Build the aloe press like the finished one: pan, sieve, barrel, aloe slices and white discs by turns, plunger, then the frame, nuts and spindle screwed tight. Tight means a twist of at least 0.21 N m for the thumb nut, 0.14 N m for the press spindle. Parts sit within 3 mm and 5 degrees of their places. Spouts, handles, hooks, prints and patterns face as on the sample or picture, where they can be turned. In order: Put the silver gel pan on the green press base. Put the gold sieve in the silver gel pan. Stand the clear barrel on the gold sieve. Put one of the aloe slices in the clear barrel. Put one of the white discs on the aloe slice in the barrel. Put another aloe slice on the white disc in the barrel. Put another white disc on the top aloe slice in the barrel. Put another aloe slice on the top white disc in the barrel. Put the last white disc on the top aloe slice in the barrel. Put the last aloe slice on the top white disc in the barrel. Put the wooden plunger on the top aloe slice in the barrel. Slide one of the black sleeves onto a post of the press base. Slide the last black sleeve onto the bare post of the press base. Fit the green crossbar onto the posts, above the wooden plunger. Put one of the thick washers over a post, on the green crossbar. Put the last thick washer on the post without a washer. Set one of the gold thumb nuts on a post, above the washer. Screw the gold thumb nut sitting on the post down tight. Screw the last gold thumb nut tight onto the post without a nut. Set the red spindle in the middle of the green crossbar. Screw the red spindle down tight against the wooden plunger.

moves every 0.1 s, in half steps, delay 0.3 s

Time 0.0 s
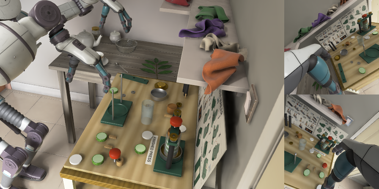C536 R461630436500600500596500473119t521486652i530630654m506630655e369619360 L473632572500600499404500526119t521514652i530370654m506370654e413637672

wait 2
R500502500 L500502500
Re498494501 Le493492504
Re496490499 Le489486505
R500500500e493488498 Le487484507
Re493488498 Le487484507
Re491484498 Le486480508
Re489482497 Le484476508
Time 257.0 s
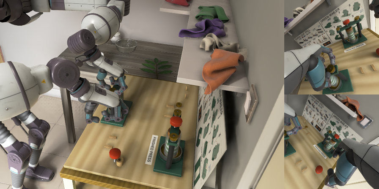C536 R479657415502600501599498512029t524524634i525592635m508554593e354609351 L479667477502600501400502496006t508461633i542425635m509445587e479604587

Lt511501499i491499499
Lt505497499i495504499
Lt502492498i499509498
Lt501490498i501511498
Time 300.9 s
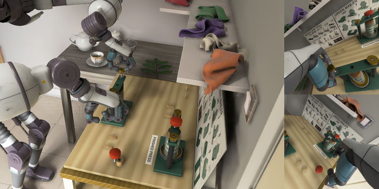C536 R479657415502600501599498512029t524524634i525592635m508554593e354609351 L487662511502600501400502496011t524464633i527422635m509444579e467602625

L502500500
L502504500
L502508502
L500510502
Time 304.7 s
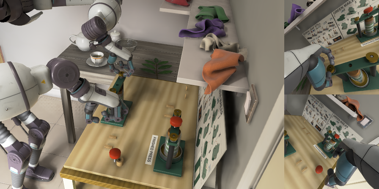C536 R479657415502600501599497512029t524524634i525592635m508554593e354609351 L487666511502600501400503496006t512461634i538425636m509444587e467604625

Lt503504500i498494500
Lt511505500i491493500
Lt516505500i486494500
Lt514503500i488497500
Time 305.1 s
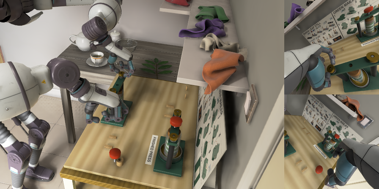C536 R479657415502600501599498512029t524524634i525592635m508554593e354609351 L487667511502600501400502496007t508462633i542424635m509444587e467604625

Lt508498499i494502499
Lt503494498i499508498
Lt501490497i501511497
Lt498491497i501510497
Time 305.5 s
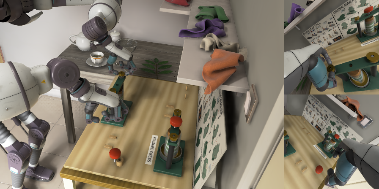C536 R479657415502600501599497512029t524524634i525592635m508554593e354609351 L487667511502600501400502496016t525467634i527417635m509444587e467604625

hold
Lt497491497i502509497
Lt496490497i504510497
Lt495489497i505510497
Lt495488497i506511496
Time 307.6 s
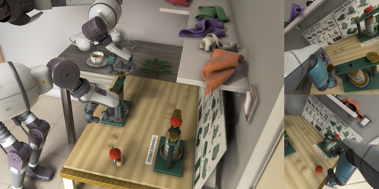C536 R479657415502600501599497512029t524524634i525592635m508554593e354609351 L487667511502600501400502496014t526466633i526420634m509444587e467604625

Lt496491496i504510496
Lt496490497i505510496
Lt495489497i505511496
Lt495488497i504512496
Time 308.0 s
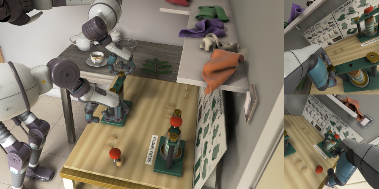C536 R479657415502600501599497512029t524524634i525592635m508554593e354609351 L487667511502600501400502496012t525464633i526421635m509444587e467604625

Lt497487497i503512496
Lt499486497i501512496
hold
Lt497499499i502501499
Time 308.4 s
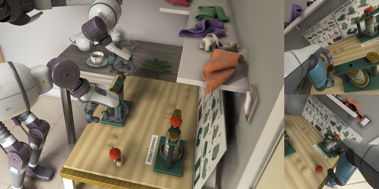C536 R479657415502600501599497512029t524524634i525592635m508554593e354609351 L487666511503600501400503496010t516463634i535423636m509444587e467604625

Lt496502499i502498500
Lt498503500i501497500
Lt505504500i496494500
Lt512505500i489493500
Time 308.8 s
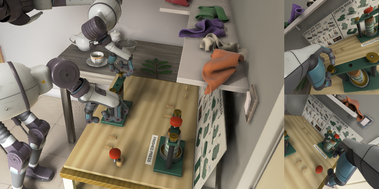C536 R479657415502600501599497512029t524524634i525592635m508554593e354609351 L487666511503600501400503496004t510460634i541427635m509444587e467604625

L500500500t516504500i486494500
Lt513502500i490498500
Lt507498499i495503499
Lt503493498i500509498
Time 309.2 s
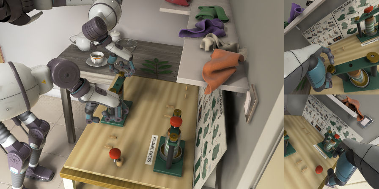C536 R479657415502600501599498512029t524524634i525592635m508554593e354609351 L487667511502600501400502496013t514465633i536420635m509444587e467604625

Lt501489497i501511497
Lt499490497
Lt498490497i502509497
Lt497490497
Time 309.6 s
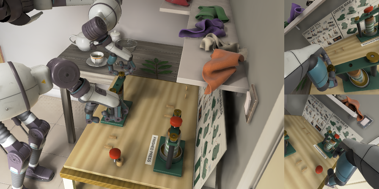C536 R479657415502600501599497512029t524524634i525592635m508554593e354609351 L487667511502600501400502496015t526466633i526419635m509444587e467604625

Lt496489496i504510496
Lt495489496i505511496
Lt495488496i505512496
Lt497487497i504512496
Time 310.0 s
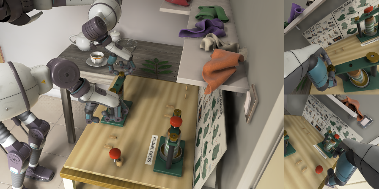C536 R479657415502600501599497512029t524524634i525592635m508554593e354609351 L487667511502600501400502496012t524465634i527421635m509444587e467604625

Lt498486497i502512496
Li500511496
Lt497497500i502502500
Lt496501499i502498500
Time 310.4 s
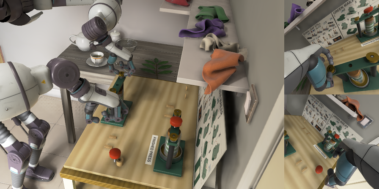C536 R479657415502600501599498512029t524524634i525592635m508554593e354609351 L487667511503600501400503496009t514463633i536424635m509444587e467604625

Lt497502499i502496500
Lt502503499i499495499
Lt509504500i492493500
Lt515505500i486494500
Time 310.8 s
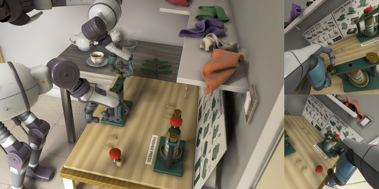C536 R479657415502600501599497512029t524524634i525592635m508554593e354609351 L487667511502600501400502496005t509461634i541426635m509444587e467604625

Lt515504500i487496500
Lt510500499i493501499
Lt504495499i498507499
Lt501490498i501511498
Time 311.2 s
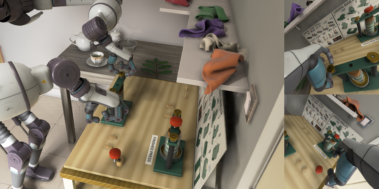C536 R479657415502600501599498512029t524524634i525592635m508554593e354609351 L487667511502600501400502496013t514464633i536419635m509444587e467604625

Lt499490497i502511497
Lt498490497
L500502500t497490497
Lt496490497i503510496
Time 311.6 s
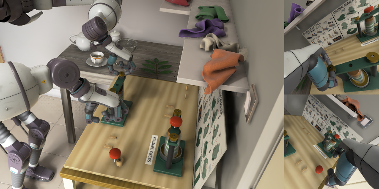C536 R479657415502600501599497512029t524524634i525592635m508554593e354609351 L487667511502600501400502496013t526466633i526421635m509444587e467604625

Lt496489497i505510497
Lt496488497i505511497
Lt497487497i504511497
Lt498487497i502511496
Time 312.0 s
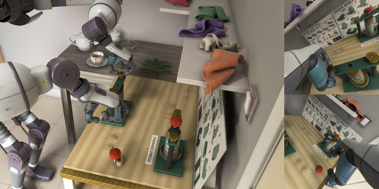C536 R479657415502600501599497512029t524524634i525592635m508554593e354609351 L487667511502600501400502496012t522465633i528421635m509444587e467604625

Lt500487497i501511496
Lt497497500i503503500
Lt497500500i503499500
Lt496502499i503497500
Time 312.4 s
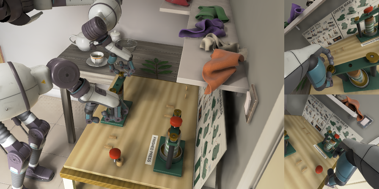C536 R479657415502600501599497512029t524524634i525592635m508554593e354609351 L487667511502600501400502496007t513461634i537425635m509444587e467604625

Lt499503499i501496499
Lt506504500i495494500
Lt513505500i488493500
Lt516504500i485495500
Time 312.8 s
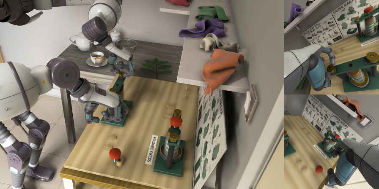C536 R479657415502600501599497512029t524524634i525592635m508554593e354609351 L487667511502600501400502496005t509460634i541426635m509444587e467604625

Li490499500
Lt506497499i496505499
Lt502492498i500510498
Lt501489497i502511497
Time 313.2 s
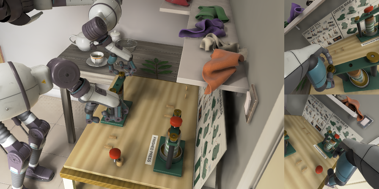C536 R479657415502600501599497512029t524524634i525592635m508554593e354609351 L487667511502600501400502496015t520466633i530417635m509444587e467604625

Lt499491497
Lt498490497
Lt497490497i503509496
Lt496490497i504510496
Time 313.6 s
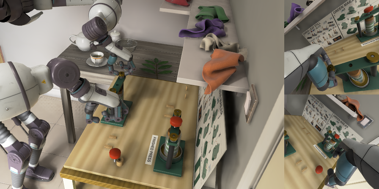C536 R479657415502600501599498512029t524524634i525592635m508554593e354609351 L487667511502600501400502496012t525465633i526421635m509444587e467604625

Lt496489497i505510497
Lt496488497i505511497
Lt497487497i504511496
Lt498487497i501511496
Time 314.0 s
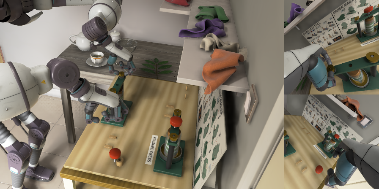C536 R479657415502600501599497512029t524524634i525592635m508554593e354609351 L487667511502600501400502496011t521464633i529422635m509444587e467604625

Lt500488497i499510496
Lt497499500i503501500
Lt496502500i503498500
Li503496500
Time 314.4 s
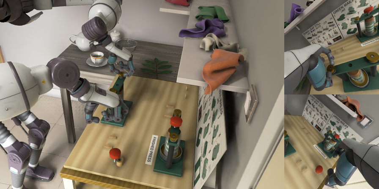C536 R479657415502600501599497512029t524524634i525592635m508554593e354609351 L487667511502600501400503496005t512460633i538426635m509444587e467604625

Lt503504499i498494499
Lt511505499i491493499
Lt516505500i486494500
Lt514503500i488497500
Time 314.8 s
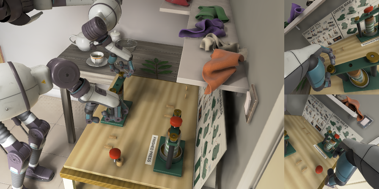C536 R479657415502600501599498512029t524524634i525592635m508554593e354609351 L487667511502600501400502496006t508461634i542425635m509444587e467604625

Lt508498499i493502500
Lt503494498i499508498
Lt501490498i501511498
Lt499491498i502510498
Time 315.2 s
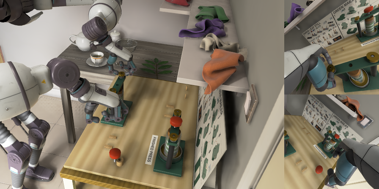C536 R479657415502600501599497512029t524524634i525592635m508554593e354609351 L487667511502600501400502496016t523467633i528417635m509444587e467604625

Lt498491498
Lt497491497i502509497
Lt496490497i503509496
Lt496489497i505510496
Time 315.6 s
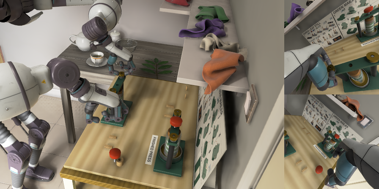C536 R479657415502600501599497512029t524524634i525592635m508554593e354609351 L487667511502600501400502496012t526465633i526422635m509444587e467604625

Lt495488497i505511496
Lt496488496i504511496
Lt497487496i502512496
Lt499487497
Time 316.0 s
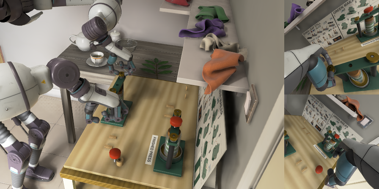C536 R479657415502600501599497512029t524524634i525592635m508554593e354609351 L487667511502600501400502496011t521464634i529422636m509444587e467604625

Lt497496500i503502500
Lt496500500i503499500
Li503497500
Lt500504499i500496499
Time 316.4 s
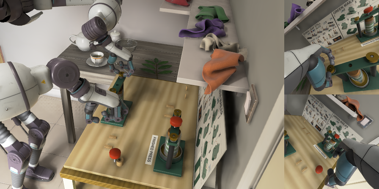C536 R479657415502600501599497512029t524524634i525592635m508554593e354609351 L487667511502600501400503496006t512461633i538426635m509444587e467604625

Lt508505499i494494499
Lt514505500i487493500
Lt515504500i486495500
Lt511500500i491500500
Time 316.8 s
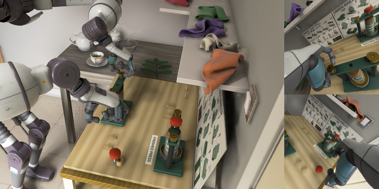C536 R479657415502600501599498512029t524524634i525592635m508554593e354609351 L487667511502600501400502496007t508461633i542424635m509444587e467604625

Lt505496499i497506499
Lt502491498i501510498
Lt501490497i502510497
Lt498491497
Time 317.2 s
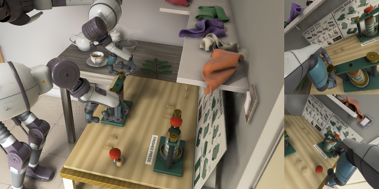C536 R479657415502600501599497512029t524524634i525592635m508554593e354609351 L487667511502600501400502496016t525467633i527418635m509444587e467604625

Lt497491497i502509497
Lt496491497i503509497
Lt495490497i504510497
L500502500t495489497i505511496
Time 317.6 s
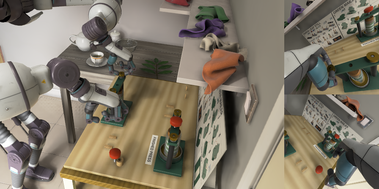C536 R479657415502600501599497512029t524524634i525592635m508554593e354609351 L487667511502600501400502496011t525464633i527421635m509444587e467604625

Lt495488497i504511496
Lt497487497i503512496
Lt499487497i501512496
Lt501487497
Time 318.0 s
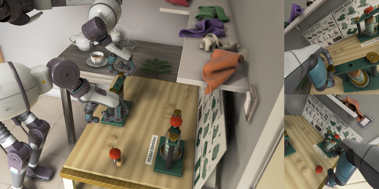C536 R479657415502600501599497512029t524524634i525592635m508554593e354609351 L487667511503600501400503496010t517463634i534423636m509444587e467604625

Lt497499500i502500500
Lt496501499i502497500
Lt498503499i502496500
Lt504504500i496494500
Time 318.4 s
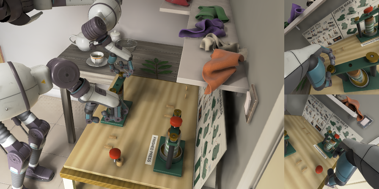C536 R479657415502600501599497512029t524524634i525592635m508554593e354609351 L487667511503600501400503496004t510460634i540427635m509444587e467604625

Lt512505500i489493500
Lt516504500i485494500
Lt513502499i489498499
Lt507498499i495504499
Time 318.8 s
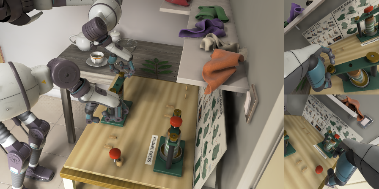C536 R479657415502600501599498512029t524524634i525592635m508554593e354609351 L487667511502600501400502496011t511464633i539421635m509444587e467604625

Lt502493498i500509498
Lt501490498i502511498
Lt499491498i502510497
Lt498491498
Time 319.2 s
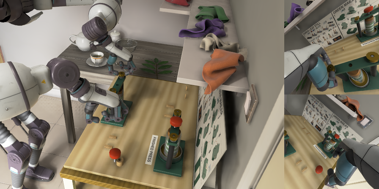C536 R479657415502600501599497512029t524524634i525592635m508554593e354609351 L487667511502600501400502496014t526466633i526420635m509444587e467604625

Lt497490497i503509496
Lt496490497i504510496
Lt495489497i505511496
Lt495488497i504512496
Lt496487497i503512496
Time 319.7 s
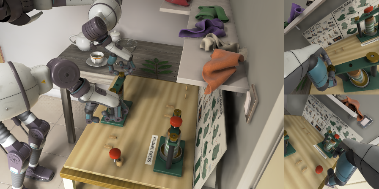C536 R479657415502600501599497512029t524524634i525592635m508554593e354609351 L487667511502600501400502496012t524465633i527421636m509444587e467604625

Lt498487497i501512496
Lt500487497i500512496
Lt498497499i503503499
Lt497501499i503499499
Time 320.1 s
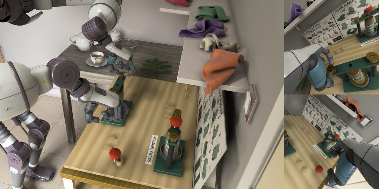C536 R479657415502600501599497512029t524524634i525592635m508554593e354609351 L487667511503600501400503496009t514463634i536423636m509444587e467604625

Li502497499
Lt502504500i499495500
Lt509505500i492493500
Lt515505500i487494500
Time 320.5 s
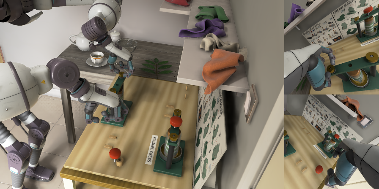C536 R479657415502600501599497512029t524524634i525592635m508554593e354609351 L487667511502600501400503496005t509460633i541426635m509444587e467604625

Lt515503500i487496500
Lt509500500i492501500
Lt504495499i498507499
Lt501490497i501511497
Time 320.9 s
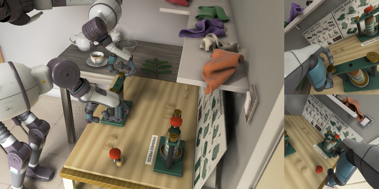C536 R479657415502600501599498512029t524524634i525592635m508554593e354609351 L487667511502600501400502496014t517466633i534419635m509444587e467604625

Lt499490497i502511497
Lt498490497
Lt497490497i502510496
Lt497489497i504510496
